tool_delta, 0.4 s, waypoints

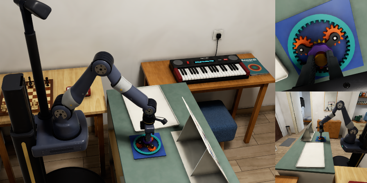R 92 1306 1295, 0 100 0, 11 0 -99, 23. Base. Camera 1378, 2 61 80, 100 -3 0

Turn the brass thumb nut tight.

R500500499500500500515 B500500500
